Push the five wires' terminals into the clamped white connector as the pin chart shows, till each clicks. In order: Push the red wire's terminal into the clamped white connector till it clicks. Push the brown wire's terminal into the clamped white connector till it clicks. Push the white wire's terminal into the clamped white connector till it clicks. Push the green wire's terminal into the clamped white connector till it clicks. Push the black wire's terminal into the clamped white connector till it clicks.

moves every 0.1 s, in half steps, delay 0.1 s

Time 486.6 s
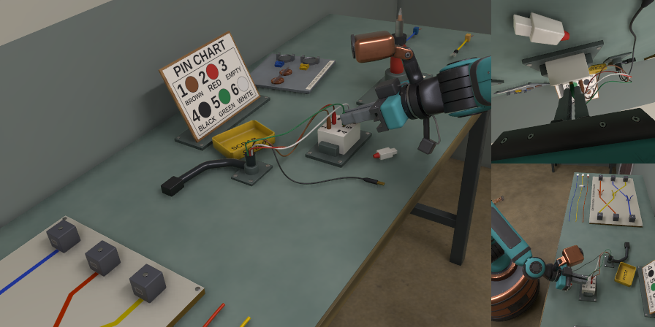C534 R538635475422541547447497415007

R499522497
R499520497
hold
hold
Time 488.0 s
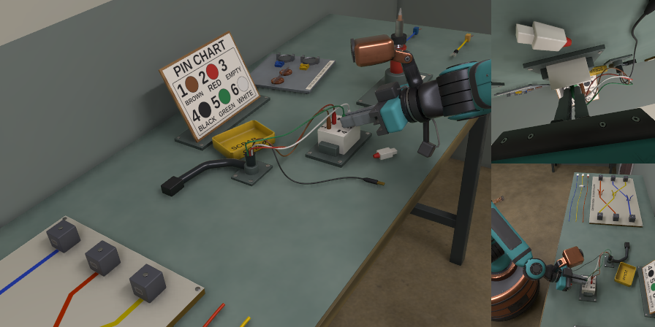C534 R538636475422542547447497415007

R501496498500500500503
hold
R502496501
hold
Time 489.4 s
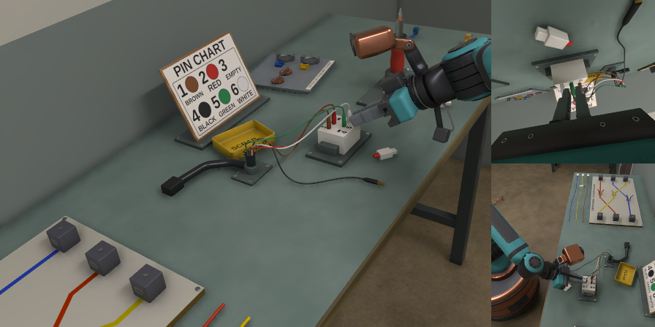C534 R542634471426556538452497412010

R525480466480486457500
R520482463481484456500
R515484460481484456500
R511488458483484455500
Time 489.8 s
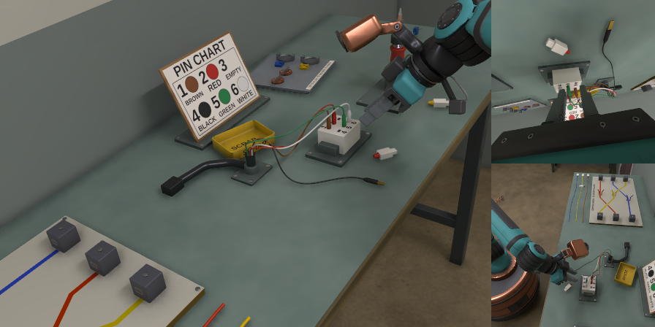C534 R547631466440576525459498409026

R508492456483486455500
R503498456486486454500
R500502454486486454500
R495506454486486454500
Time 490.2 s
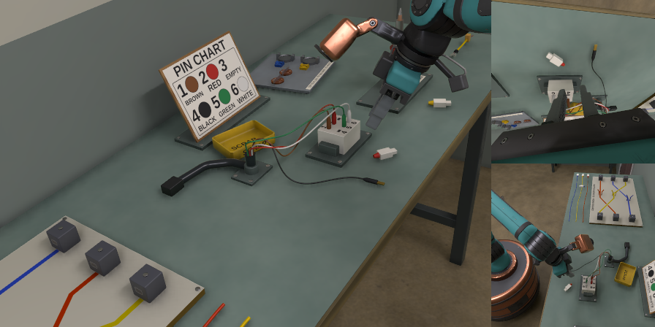C534 R548630459461591512467498406026

R494510456486486454500
R492514460488486455500
R493518462489486453500
R493522467491486454500
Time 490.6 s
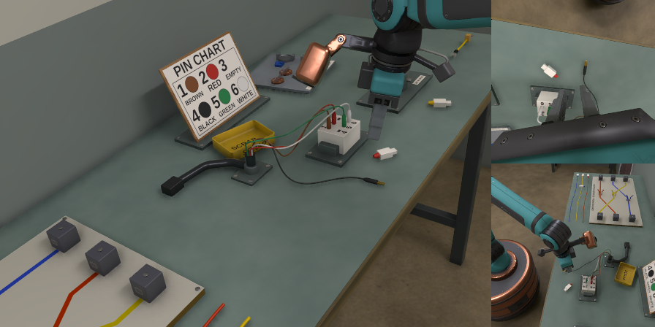C534 R547631452487599503475499403026

R494524469491486454500
R494530474491486454500
R493532478493486453500
R495528484493486458500
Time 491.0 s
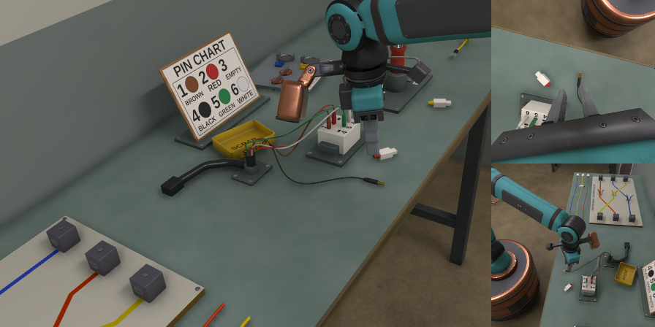C534 R546636447514599497483500402026

R497526489495488463500
R498522492497492471500
R498522495498494478500
R500520496
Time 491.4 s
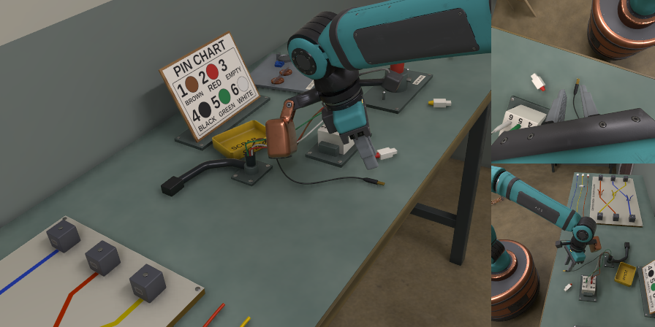C534 R545641445537593496490500401026

R501518498
R501512498501500498500
hold
hold
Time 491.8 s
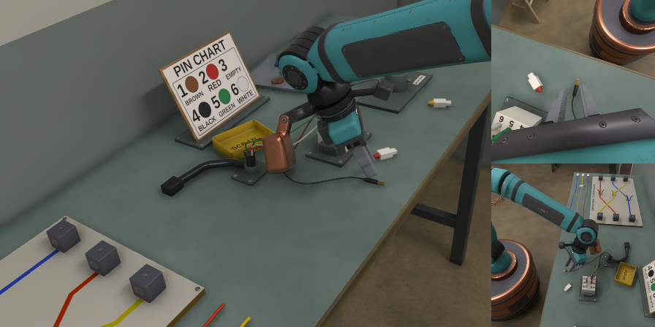C534 R545645445542591496491500400026

hold
R502508496
R503518495
R503526495
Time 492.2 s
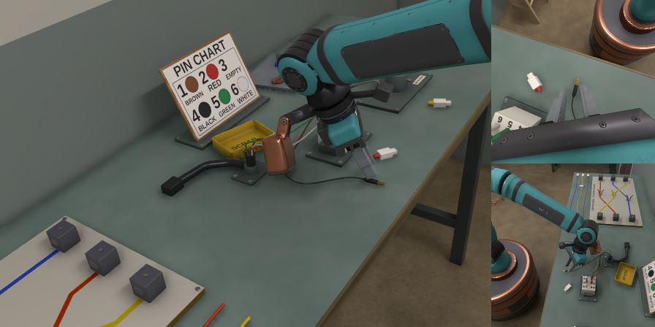C534 R545645445542591497491500400026

R502526496
R501520498
R501512498
R501506498
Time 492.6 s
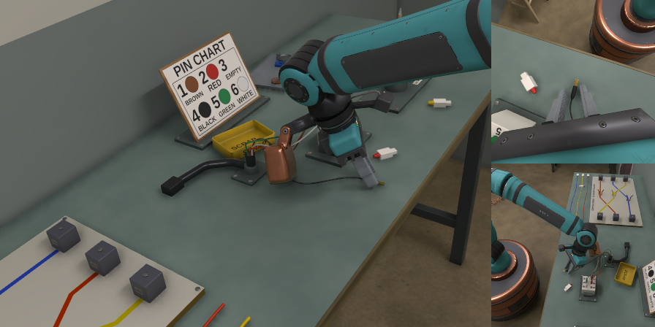C534 R545650444542591497491500400026

hold
R501502498500500500474
hold
hold
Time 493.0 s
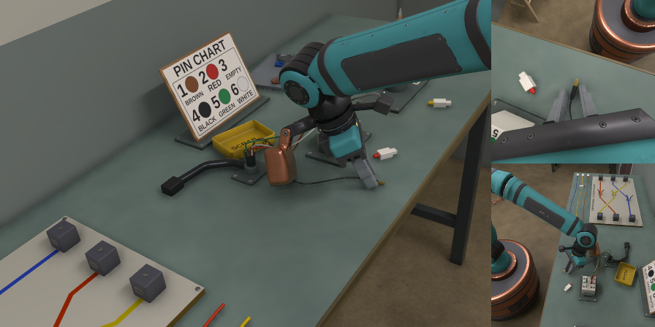C534 R545651444542591497491500400013

hold
hold
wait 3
R502486501502502505500
R501466503502504513500
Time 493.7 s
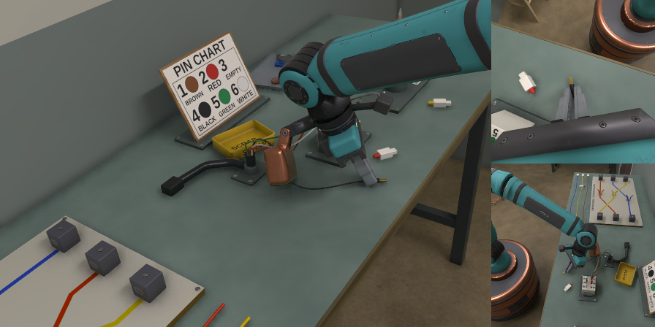C534 R545650444542591496491500400006

R502444505502508522500
R500428509504510531500
R497426514505512537500
R494428520505514541500
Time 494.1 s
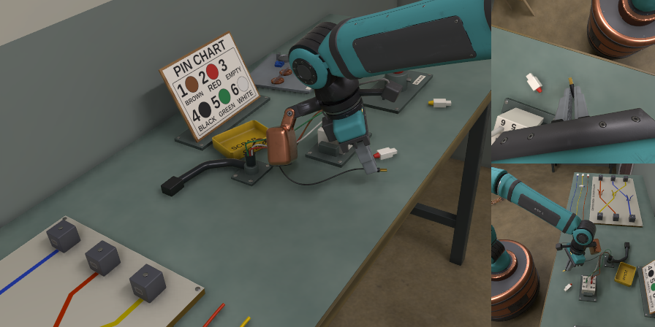C534 R545643445532595496487500401006

R493432526507516542500
R490438531509516543500
R489446533511516542500
R486454534511516542500
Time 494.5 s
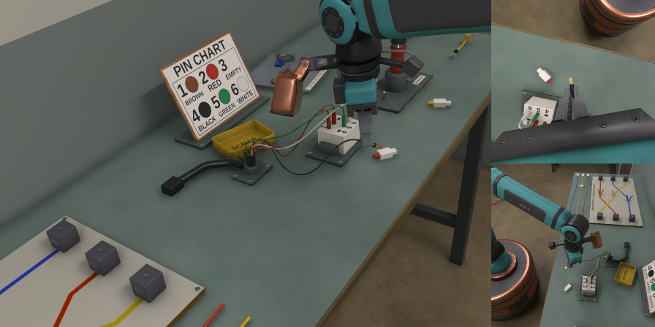C534 R544632450508600497479499402006

R486462534511514542500
R486468534511514542500
R487474536514516542500
R486480535514516542500
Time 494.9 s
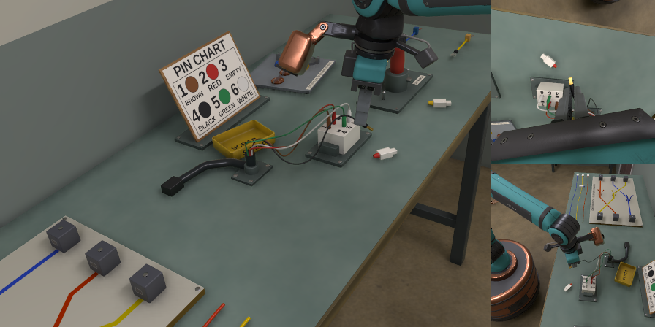C534 R541625456483598504470499404006

R486484534517516541500
R486490531517516541500
R486492531518516539500
R487498529518516539500
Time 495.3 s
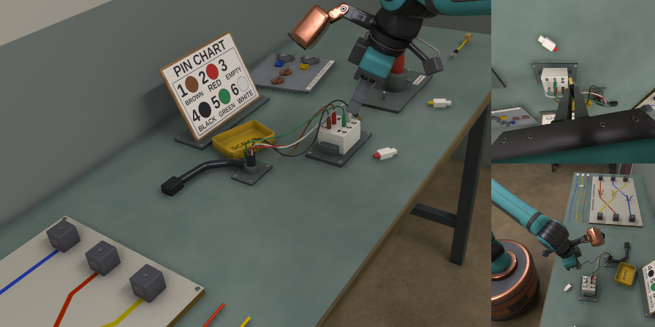C534 R539623462461591515462498408006

R488500527519516540500
R489504521519516540500
R490506519522518539500
R491510516523518537500
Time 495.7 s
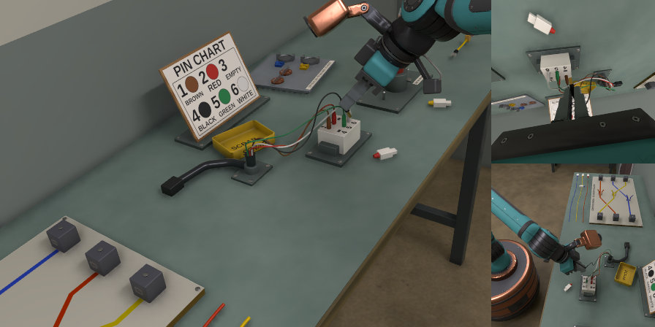C534 R536623467443577528454498411006

R493512512523518537500
R495512509522516535500
R499512506520514531500
R500510504518512526500
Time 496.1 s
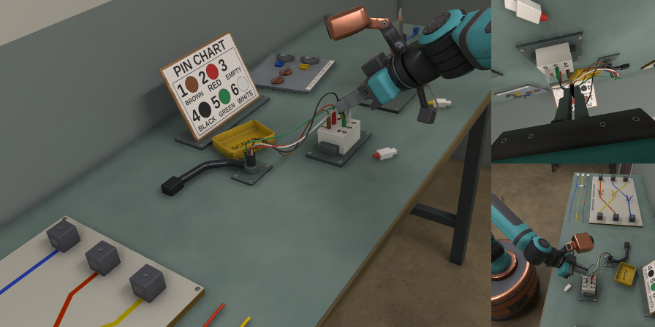C534 R535625470431558543446498416006

R501508503514510521500
R500508500510508515500
R501508498506506510500
R498506499
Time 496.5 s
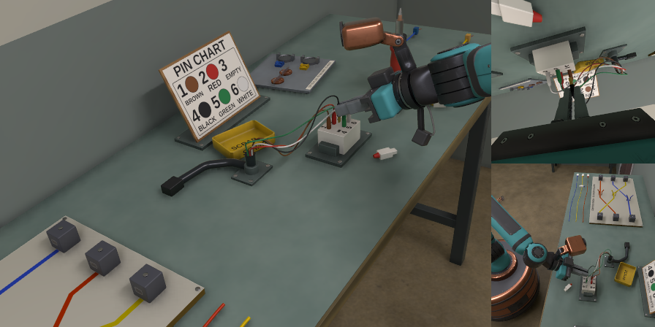C534 R535628471427545552441497419006

R499504497
R499502497502500501500
hold
hold
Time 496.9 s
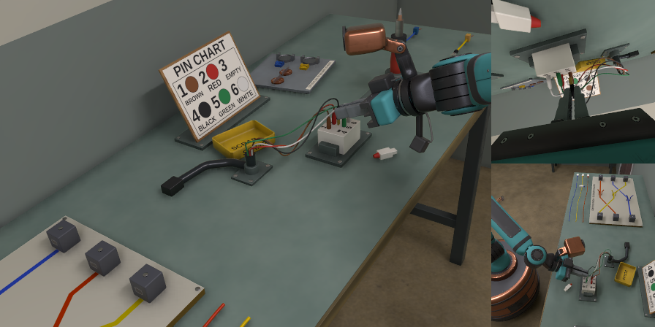C534 R535629471427542554440497420006

hold
hold
hold
R501498498
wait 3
R499502497
R499506497
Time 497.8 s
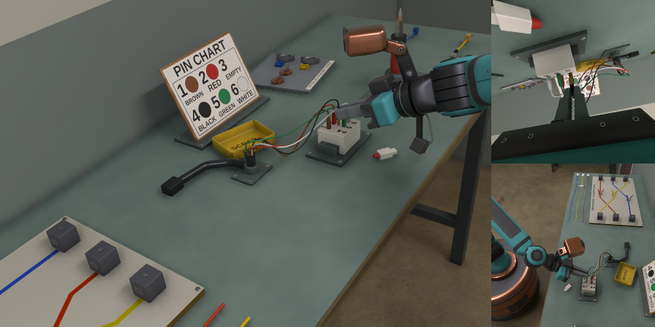C534 R535629471427542554440497420006

R499512497
R502512496
R502510496
R501508498
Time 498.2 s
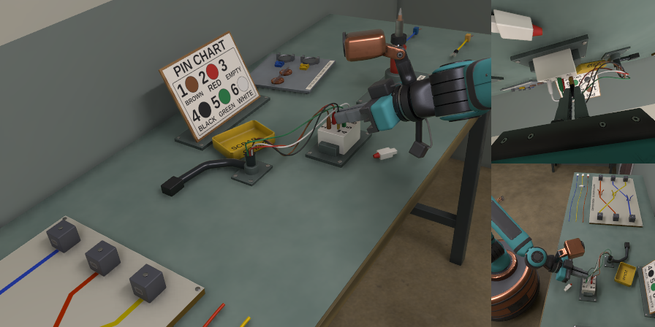C534 R535632471427542554440497420006

R501510498
R501512498
R501516498
R499518497
